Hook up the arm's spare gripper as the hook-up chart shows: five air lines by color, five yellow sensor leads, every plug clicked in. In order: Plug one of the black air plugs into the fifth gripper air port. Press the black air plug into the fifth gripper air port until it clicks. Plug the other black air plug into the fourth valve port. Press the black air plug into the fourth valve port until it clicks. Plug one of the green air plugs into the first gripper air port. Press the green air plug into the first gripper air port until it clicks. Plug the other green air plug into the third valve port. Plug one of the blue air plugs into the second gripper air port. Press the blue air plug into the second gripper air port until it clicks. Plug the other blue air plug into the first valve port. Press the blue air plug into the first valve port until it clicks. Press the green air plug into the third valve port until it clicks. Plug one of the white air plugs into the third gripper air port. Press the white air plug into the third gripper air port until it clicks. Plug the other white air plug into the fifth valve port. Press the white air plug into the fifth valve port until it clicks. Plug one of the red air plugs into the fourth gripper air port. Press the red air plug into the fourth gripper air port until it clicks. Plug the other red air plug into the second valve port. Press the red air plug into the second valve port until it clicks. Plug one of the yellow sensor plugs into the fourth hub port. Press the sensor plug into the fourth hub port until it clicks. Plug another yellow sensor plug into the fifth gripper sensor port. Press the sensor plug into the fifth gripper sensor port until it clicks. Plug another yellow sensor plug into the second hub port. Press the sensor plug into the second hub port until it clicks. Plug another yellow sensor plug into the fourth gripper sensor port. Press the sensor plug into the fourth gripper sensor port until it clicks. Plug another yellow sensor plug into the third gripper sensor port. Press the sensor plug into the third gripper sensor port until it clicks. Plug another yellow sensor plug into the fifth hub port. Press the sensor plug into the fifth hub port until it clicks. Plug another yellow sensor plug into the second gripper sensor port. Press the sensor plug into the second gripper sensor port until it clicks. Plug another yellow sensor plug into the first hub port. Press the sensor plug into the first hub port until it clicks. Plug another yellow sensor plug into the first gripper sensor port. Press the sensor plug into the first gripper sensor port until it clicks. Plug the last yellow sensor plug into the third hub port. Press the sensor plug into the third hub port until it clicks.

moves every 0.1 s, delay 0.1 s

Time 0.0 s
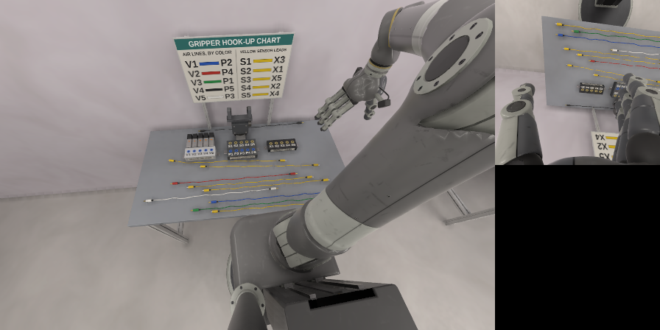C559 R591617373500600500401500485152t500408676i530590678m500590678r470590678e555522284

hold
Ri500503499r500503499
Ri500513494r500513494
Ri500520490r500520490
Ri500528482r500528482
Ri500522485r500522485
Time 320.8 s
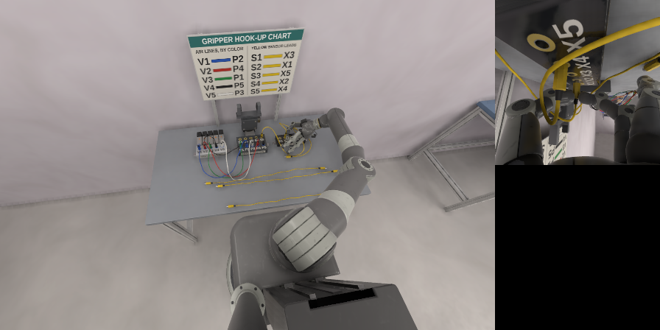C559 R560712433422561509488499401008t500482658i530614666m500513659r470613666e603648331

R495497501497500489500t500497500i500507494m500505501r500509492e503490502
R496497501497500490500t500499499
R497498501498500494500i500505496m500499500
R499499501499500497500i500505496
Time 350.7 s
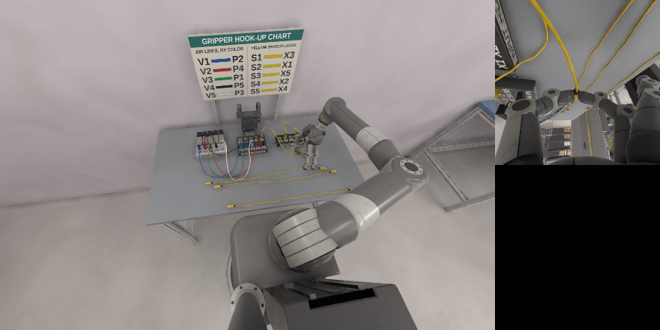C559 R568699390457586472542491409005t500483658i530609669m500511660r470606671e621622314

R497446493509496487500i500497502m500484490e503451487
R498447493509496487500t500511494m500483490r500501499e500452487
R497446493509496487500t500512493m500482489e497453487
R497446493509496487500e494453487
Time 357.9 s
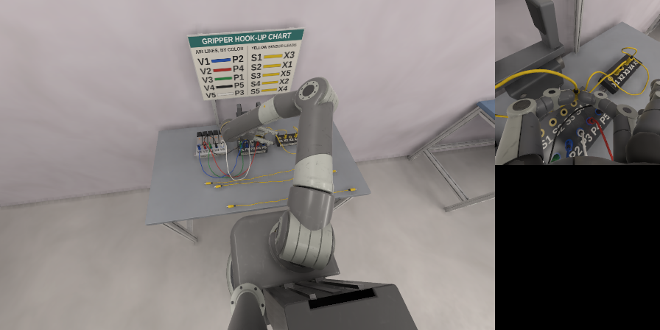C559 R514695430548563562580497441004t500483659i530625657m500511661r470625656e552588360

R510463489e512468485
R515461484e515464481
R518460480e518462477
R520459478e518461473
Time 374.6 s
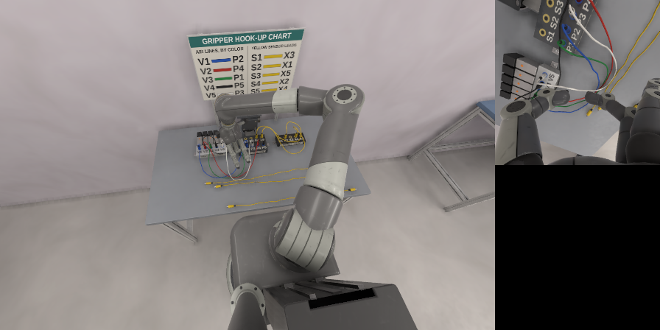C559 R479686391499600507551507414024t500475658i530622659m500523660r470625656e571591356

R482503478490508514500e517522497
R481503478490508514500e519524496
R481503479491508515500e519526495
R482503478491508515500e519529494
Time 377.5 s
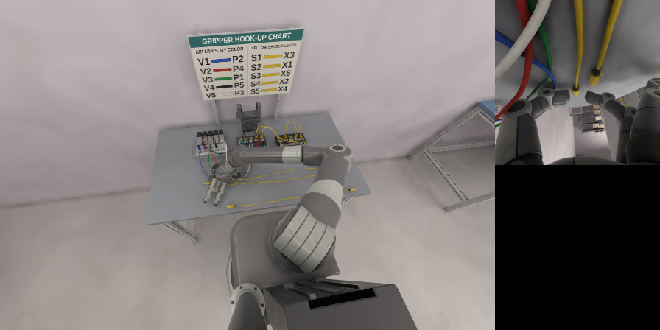C559 R449723356433572482511486402024t500475658i530622659m500523660r470625656e587646345

R500503500e497492505
Re498495503
Rt500500501
hold
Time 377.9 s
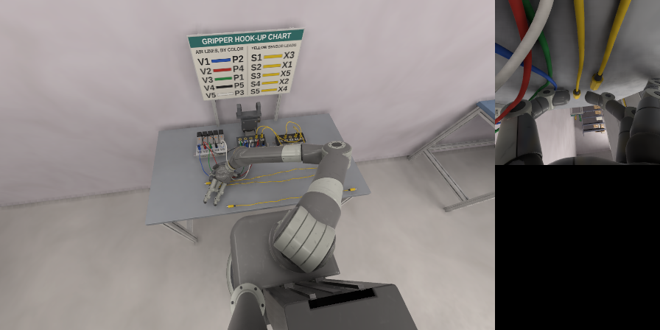C559 R449725356433572483510486401024t500476657i530622659m500523660r470625656e586643347

Rt500499501
Rt500503501i500503497m500496500
Rt500504501m500495500
Rm500495500
R500503499t500504500i500503497m500495500
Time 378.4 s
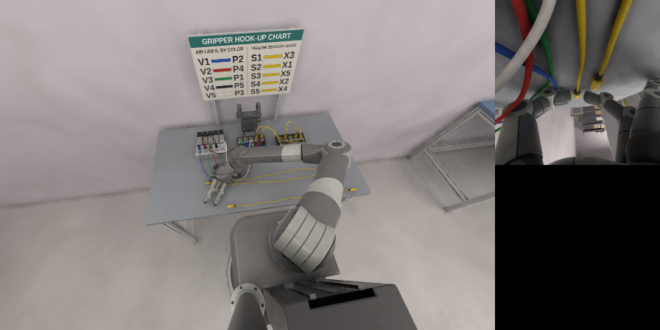C559 R449725356433572483510487401018t500478658i530622660m500519660r470625656e586643347

Rt500503500m500495500
Rt500503500m500495500
Rt500503500m500495500
Rt500504500m500495500
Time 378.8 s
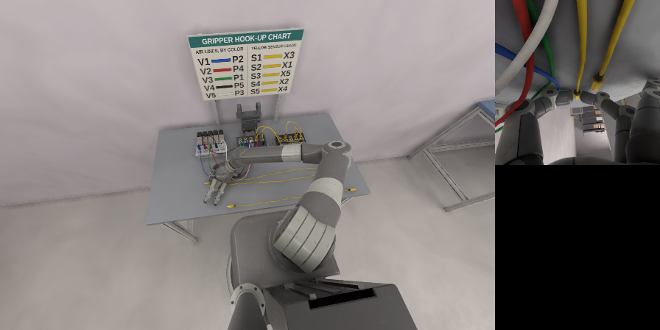C559 R449725357433572483510487401009t500481658i530621660m500514660r470625656e586643347

Rt500504500m500495500
Rt500502499i500503497m500495497r500499501
Rt500503498i500502498m500493496r500496503
Rt500504498i500500499m500492496r500494505
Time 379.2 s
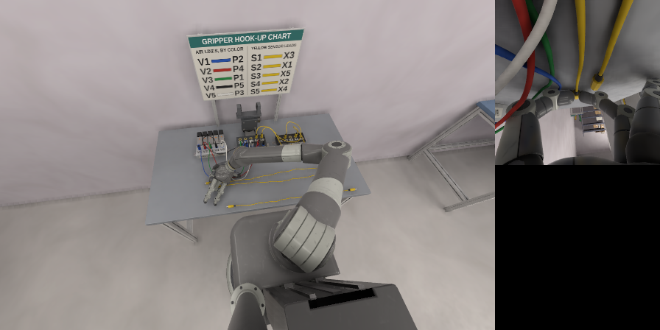C559 R449725356433572483510486401006t500482658i530621661m500512661r470625657e586643347

R500502499i500499500m500492496r500493505
Rt500505498m500491495r500495504
Ri500501500r500496504
R500500499t500506497i500501500m500490494r500497503
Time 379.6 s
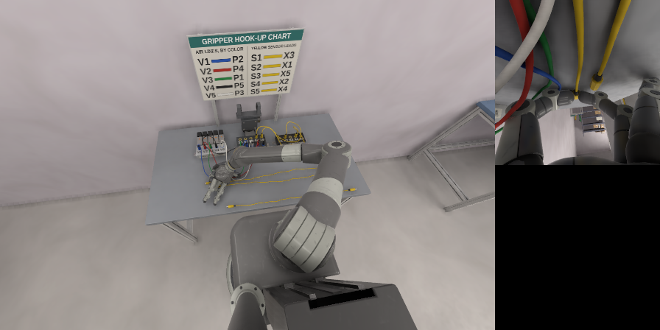C559 R449725356433572483510486402006t500482658i530618663m500512661r470617662e586643347

R500496499m500489494r500495504
R501491497t500507497i500499501m500489494r500498501
R503486493501499499500t500508496i500497502m500488493r500497502
R506481486502498497500i500496503m500487493r500494504e504477504
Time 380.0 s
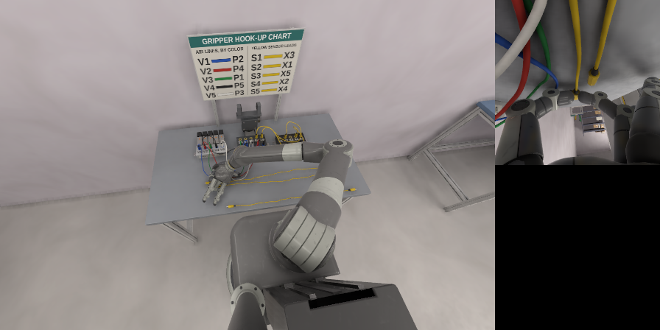C559 R449722355434573483510486402005t500482658i530618663m500511660r470614666e587641347

R509478478503497495500t500509495i500495504m500486492r500492505e506470504
R513476469504497493500i500492505r500492505e505464504
R516476463504496492500t500510495i500493505m500485491r500492505e504460504
R517476462504495491500r500492505e499457505
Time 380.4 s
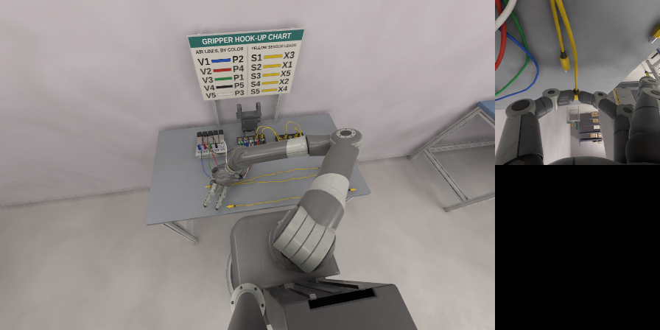C559 R454712344441579485513491401005t500482658i530610668m500511661r470606671e589628349

R518478466505495491500t500511494i500494504m500483490e494458504
R517481480506494490500i500497502m500483489r500497501e490458505
R517484496506494488500t500511493i500499500m500482488r500500499e484456506
R516488515507493487500t500512493i500502499m500481488e480457506
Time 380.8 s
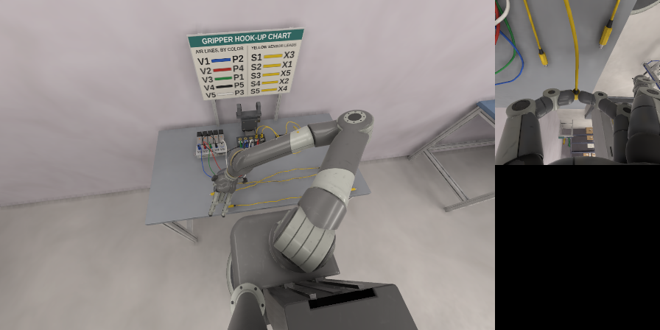C559 R463703333454588488520497402005t500483658i530605672m500511661r470599675e587609351

R516492530507492486500r500502499e480462504
R516492539508493485500t500513492i500500499m500480487r500502499e478467504
R516492543508493485500i500504497m500479486r500502499
R516493544508492485500i500504497
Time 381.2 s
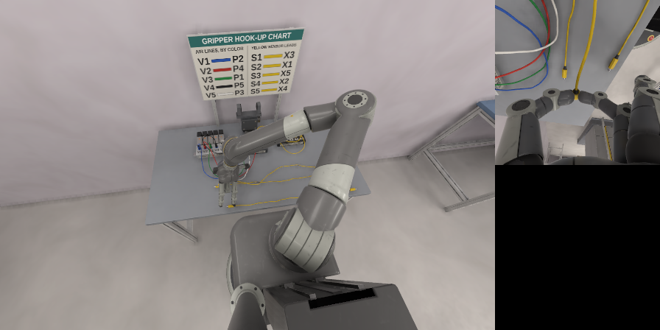C559 R471699346474597496530504405005t500483658i530606671m500511661r470601673e579592352

R517494544509492485500t500514491i500498501m500478485e475475502
R516494544509493485500i500496502m500477485r500499500e476481503
R517494543509493485500e475483503
R517494544509493485500t500515490i500495502m500476483r500498501e474485503
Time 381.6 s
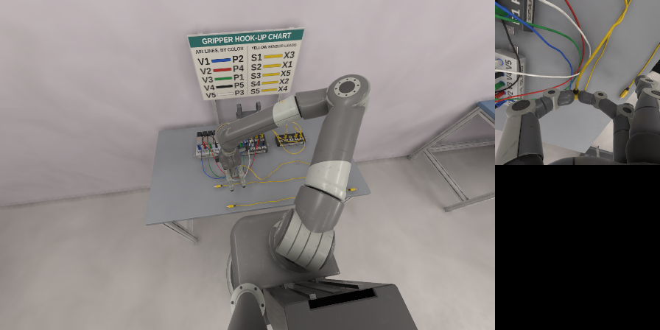C559 R479696366496600507542508410005t500483658i530606671m500511661r470601673e569582353

R516495544509493485500t500516490i500494503e475489504
R516495543509493485500i500494503m500475482r500498501e475492504
R517494543509493485500e476494504
R518495543509493485500t500517489i500496502m500474481r500497502e477496504
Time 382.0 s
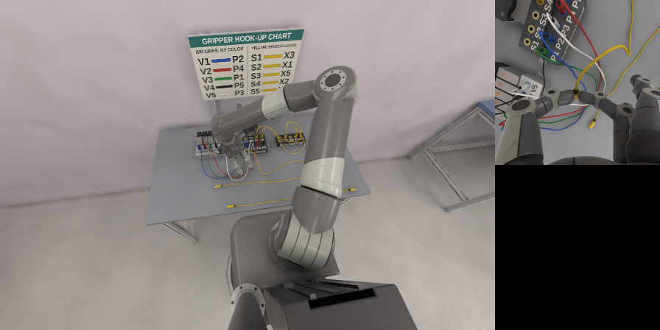C559 R487694385516596520554509416005t500483659i530600674m500511661r470599674e560577354

R517495544510492485500e478498504
R517495544510492485500t500518488i500497502m500473480r500497502e479502505
R517495543509493485500e481504505
R517497542509493485500e482507506
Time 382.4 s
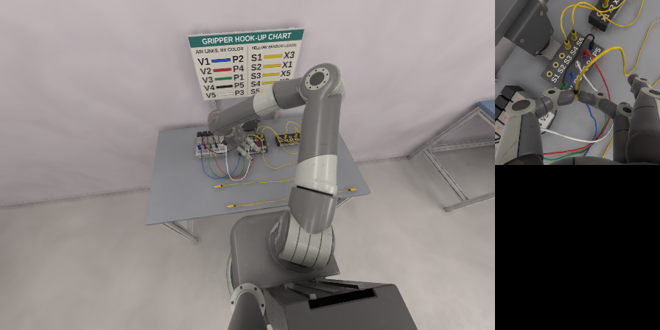C559 R494692402532588534564507423005t500483659i530597675m500511661r470597675e551576356

R517499540509493486500i500498501r500498500e484511507
R515504535508494487500e486513507
R512511529507494489500e486517508
R509519523506495491500e486521509
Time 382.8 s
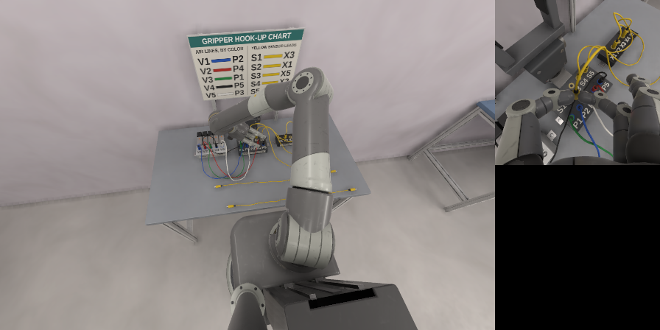C559 R502692421546574549573501431005t500483659i530595676m500511661r470594676e544580359

R507525516505496493500e488524509
R505525511504497494500e489524508
R504522508503498496500
R502517505502498498500t500519488m500472480
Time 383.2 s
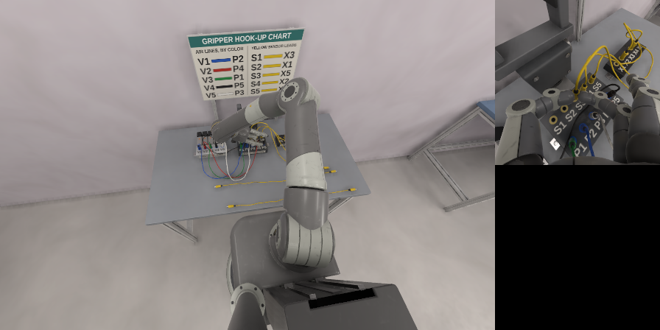C559 R505702428551565556576497435005t500483659i530595676m500511661r470594676e539590362

R502511502502498498500t500518489i500499500m500473481r500499501
R501505501501499499500t500514492i500497501m500478486r500497502
Rt500511494i500496502m500483490r500495503
R500501500t500510494i500497501m500484491r500497501
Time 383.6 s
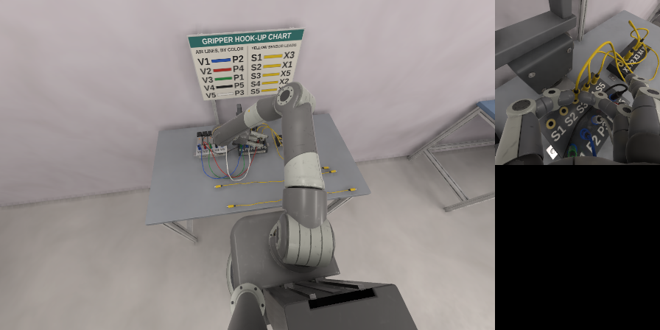C559 R506705430551563558577497436004t500483659i530593677m500511661r470593677e537594363

Ri500499500r500499500
Ri500502499r500502499
hold
Ri500514493r500513494
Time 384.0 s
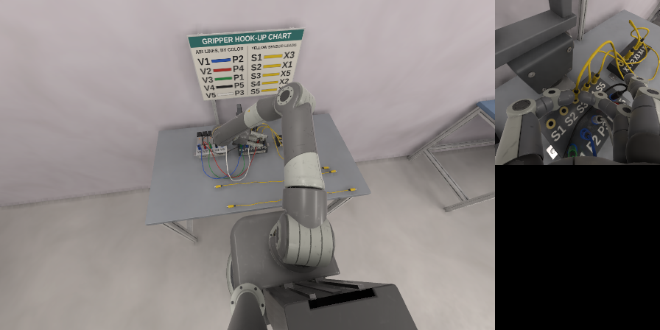C559 R505706430551563558577497436004t500483659i530592677m500511662r470592677e537594363

Ri500516491r500516491
Ri500516491r500516491
Ri500516490r500516490
Ri500515489r500514490
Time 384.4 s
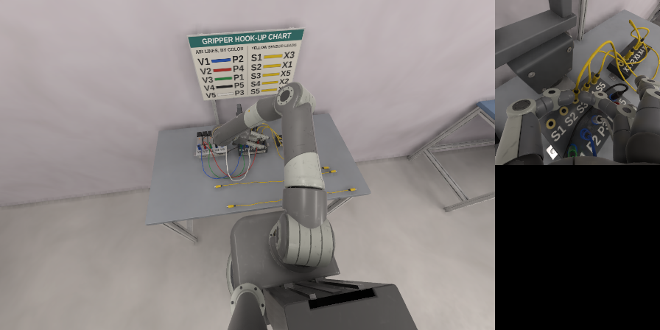C559 R505706430551563558577497436004t500483659i530609669m500511662r470609668e537594363

Ri500513490r500512491
Ri500510492r500510492
hold
hold
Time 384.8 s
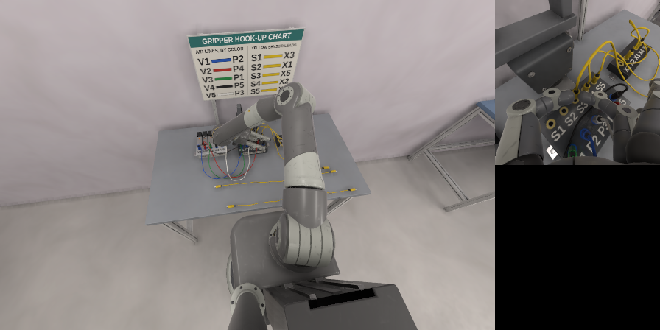C559 R505706430551563558577497436004t500483659i530625657m500511662r470624657e537594363

hold
R500502500502500500500
R499504499503500499500
R499506498503500499500
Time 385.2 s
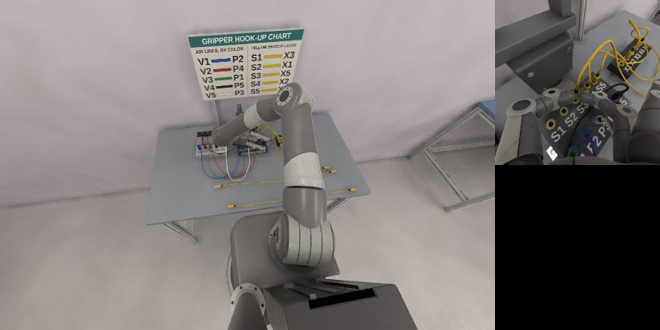C559 R505706429551562560577498436004t500483659i530626656m500511662r470626656e537594364

R500507499503500499500
R500507500
R500507500
R500506500
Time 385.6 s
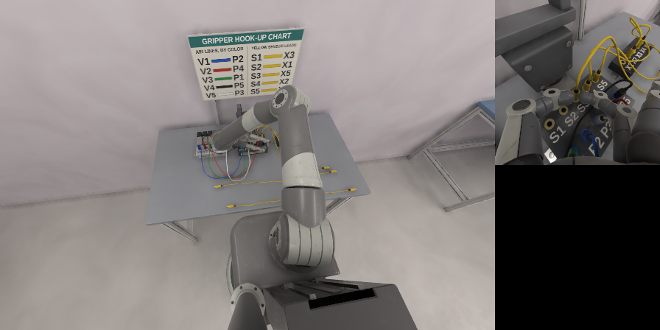C559 R505709429552559561577499436005t500483659i530626656m500511661r470626656e534597364

R500506500
R500506500
hold
hold
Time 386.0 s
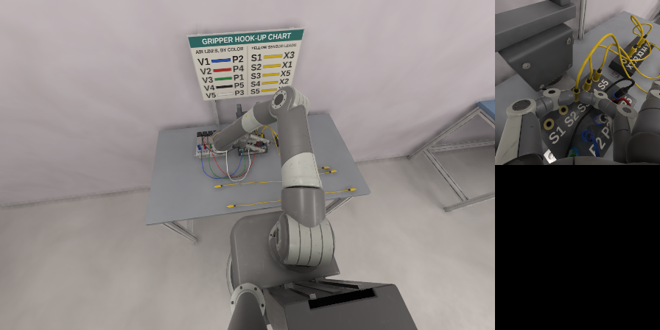C559 R505710430552559562577499436005t500483659i530626656m500511662r470626656e534598364

hold
hold
hold
hold
hold
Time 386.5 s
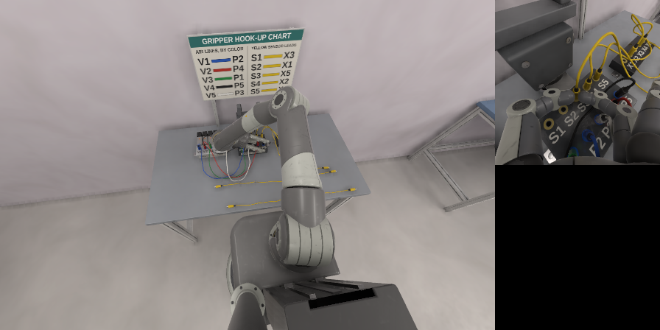C559 R505710429552559562577499436004t500483659i530626656m500511662r470626656e534598364

R500500500t500500499i500499501m500504498r500499501
R500499500t500494499m500511498e504501500
R501498501498500502500t500493499m500513498
R501498501496500503500m500510500
R503497503493501504500t500497500m500502500
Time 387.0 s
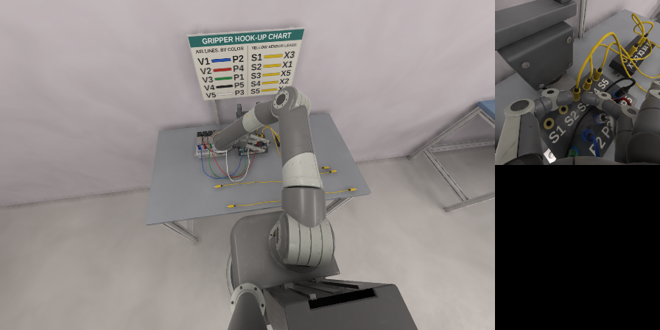C559 R505710429551561560577499436015t500480658i530625657m500519659r470625657e536598364

R503497504491501505500
R503497504492500505500t500501500
R502497503495500504500
R501498502497500502500m500499501
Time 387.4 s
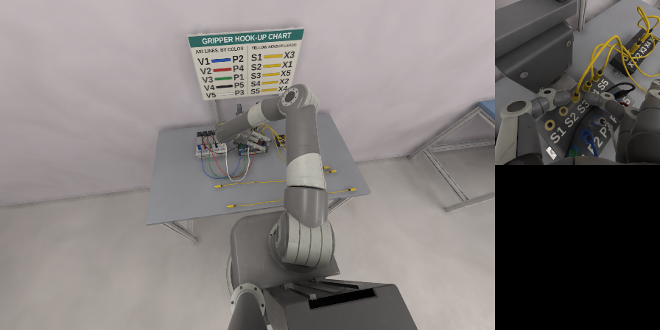C559 R506709430547571553577496436021t500477658i530625657m500521659r470625657e542596364

Rm500499501
hold
hold
Rt500504500m500495500
hold
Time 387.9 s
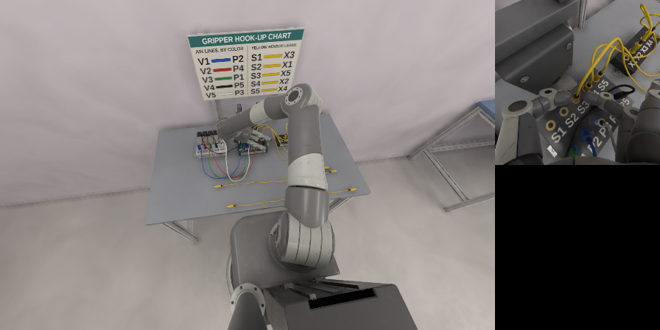C559 R506709431546573551577496436019t500478658i530625657m500520660r470625657e543595363

R501501500t500504500m500495500
Rt500504500m500495500
R500500500t500500501m500495500
Rt500498500m500495500
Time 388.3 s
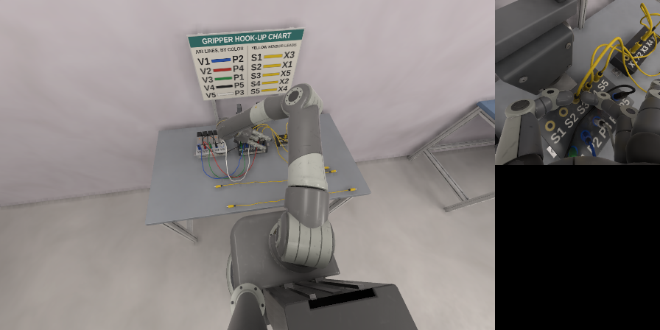C559 R507709431546573551577496436010t500482658i530625657m500515660r470625657e543595363

Rt500504497i500498502m500491495r500498502
Rt500511494i500495505m500483489r500494505
Rt500517490i500491508m500476483r500492506
Ri500491507r500492506
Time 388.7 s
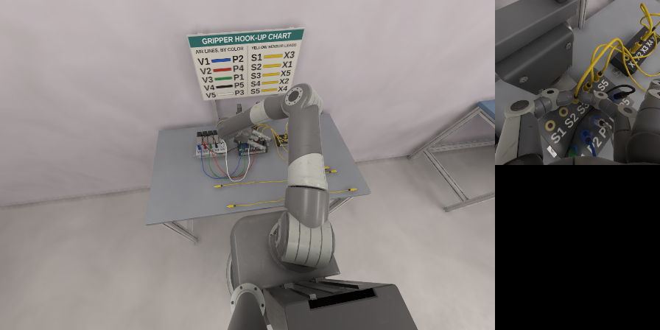C559 R507709431546573551577496436006t500482657i530623658m500511660r470623658e543595363

Rt500516491i500492506r500492506
Rt500515492i500492506m500477485r500492505
Rt500512494i500492505m500482489r500492505
Rt500509496i500492505m500487493r500492505
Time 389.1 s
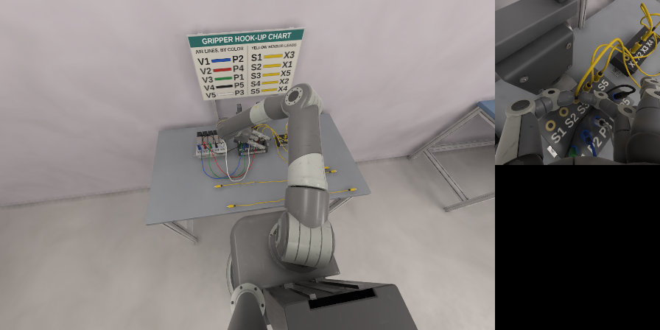C559 R506709431546573551577496436005t500483658i530613666m500512660r470613666e543595363

Ri500493504m500486492r500492505
Ri500492504r500492505
Ri500493504r500492505
Ri500494503r500491504
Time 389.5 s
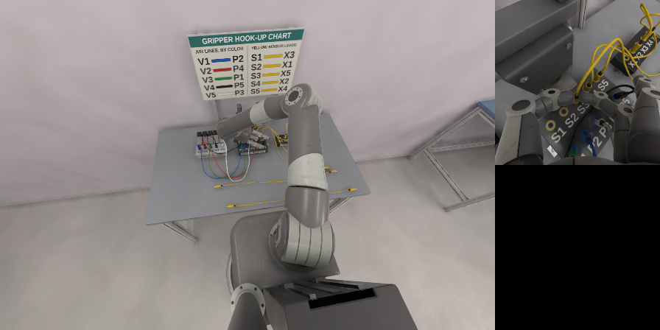C559 R506709431546573551577496436005t500483658i530604672m500512660r470604672e543595363

Rt500510495i500495502m500484491
Rt500511494m500482489
Rt500513493i500497501m500480487r500498501
Rt500514492i500509495m500479486r500508496
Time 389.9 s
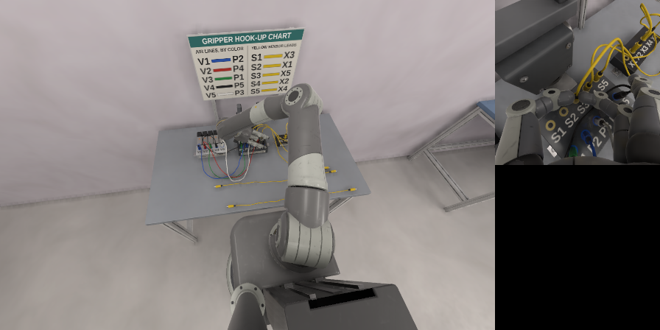C559 R506709431546573551577496436005t500483658i530597675m500512661r470596675e543595363

Ri500516491r500516491
Ri500516491r500516491
Ri500515490r500516490
Ri500515489r500515489
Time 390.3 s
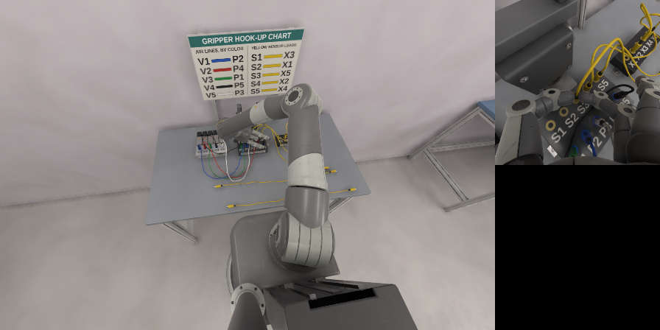C559 R506709431546573551577496436005t500483658i530610668m500512661r470608669e543595363

Ri500513489r500514489
hold
hold
hold
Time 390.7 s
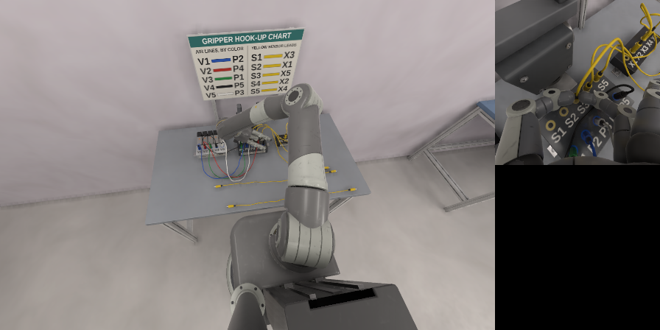C559 R506709431546573551577496436005t500483658i530623658m500512661r470625657e543595363

hold
R500501500
R500503500
R500505499
R499508499
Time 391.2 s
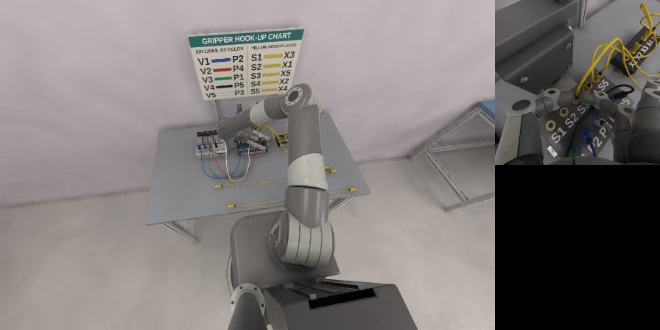C559 R506709431546573551577496436005t500483658i530622660m500512661r470626655e543595364

R499511499
R500513499
R500512499
Ri500506495
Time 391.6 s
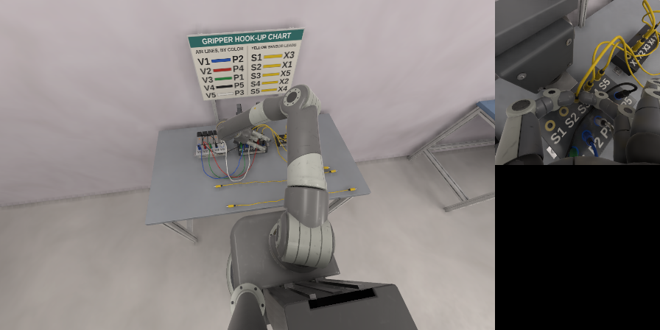C559 R506710431546573551577496436006t500483657i530622660m500512660r470626655e542597364

R501507499
R501503499e504502500
R500501499i500501499e503502500
R500499500
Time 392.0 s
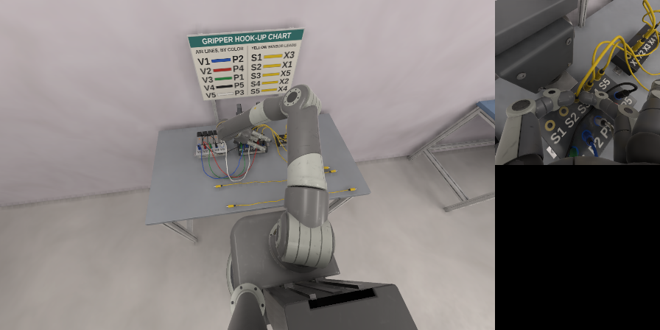C559 R506710431546573551577496436005t500483657i530626655m500512660r470626655e543597364

hold
R500499500
hold
hold
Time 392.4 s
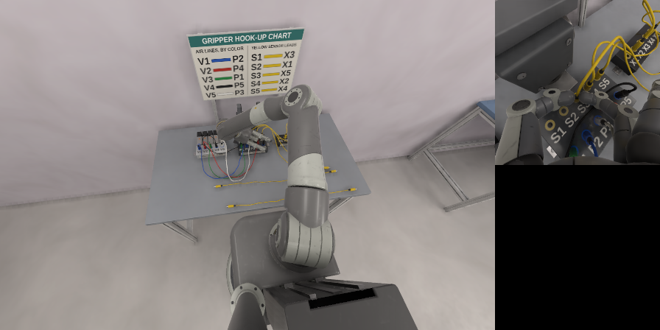C559 R506710431546573551577496436005t500484658i530626656m500512660r470626655e543596364

hold
hold
R500499500
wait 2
Rt500493500i500499501m500509499r500499501
Rt500489500m500513499
Rt500488500m500515499
Rt500492501i500499501m500509501r500499501
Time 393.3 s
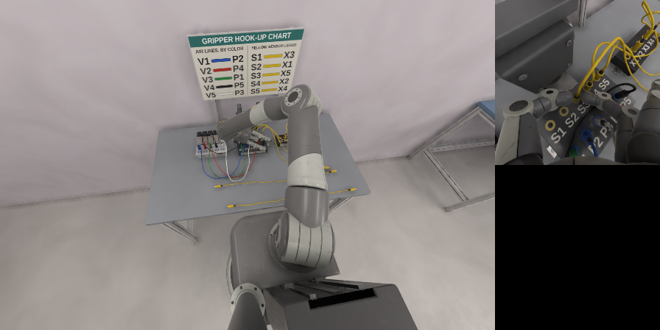C559 R506710431546573551577496436018t500478658i530626656m500519659r470626656e543596364

Rt500499500
hold
R500499499m500500501
R499499498
R497497497m500499500
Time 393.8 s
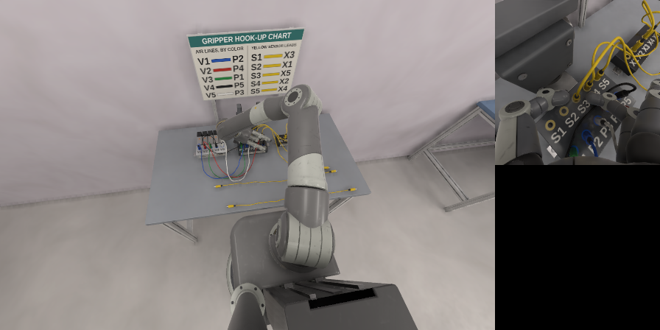C559 R506710431546573551577496436027t500474658i530625657m500525660r470625657e543596364

R495494494m500499500
R492490491
R489486488m500499500
R487481486m500499500e495485497
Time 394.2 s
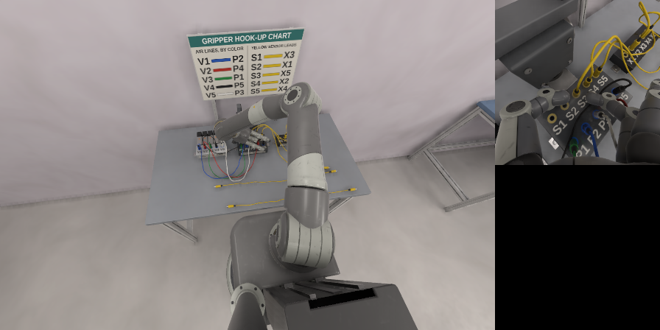C559 R504707428546573551577496436026t500475658i530625657m500524660r470625657e542593363

R487474486e495481495
R490469486m500499500e496476493
R494465487500502500500e499473491
R504467488500504500500e503474490
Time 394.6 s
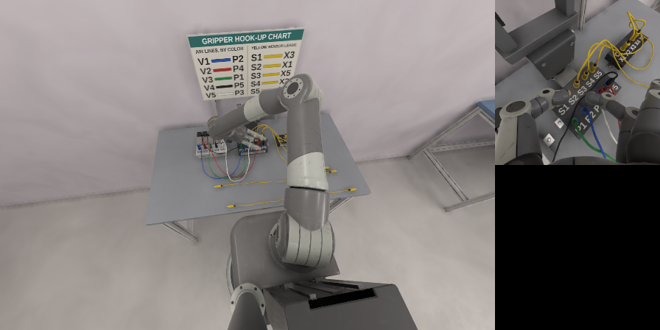C559 R498696422546573551577496436025t500475658i530625657m500523660r470625657e540585361

R516474488499505499500
R529483487498508499500
R540492486498510499500e518485491
R547499485499512499500e522490492
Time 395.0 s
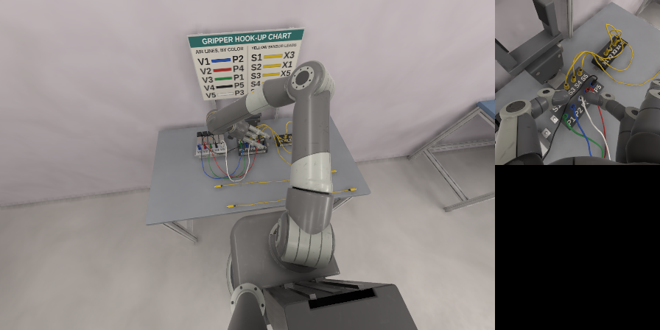C559 R505685416550573547572496431024t500475658i530625657m500523660r470625657e544574356

R550502483499513499500e521490491
R550502483498513499500e520489490
R550503483498512499500e521491490
R550502484498512499500e522492490
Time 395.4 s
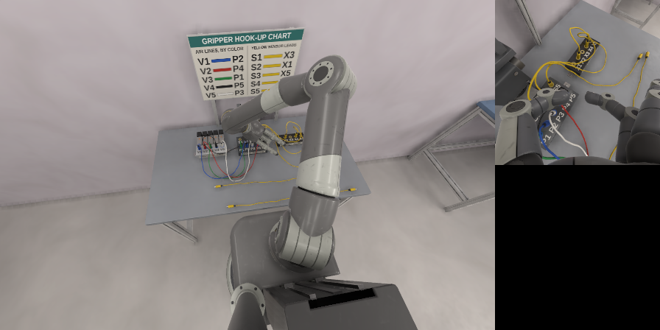C559 R527685408558573536558494419024t500475658i530625657m500523660r470625657e554569352

R551503483498513499500e522493490
R550503483499513499500e522494489
R549502483499512499500e522495488
R550502483498512499500e522496488
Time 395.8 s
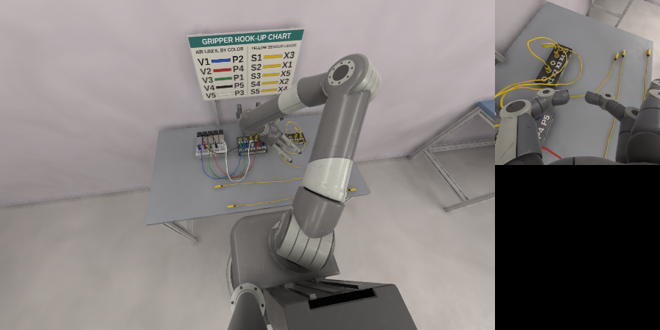C559 R549686401564573523542492409024t500475658i530625657m500523660r470625657e564566347

R550503483498513499500e521497488
R550503484498512499500e521497487
R550502484498512499500e522498487
R548504484499512500500e521501489
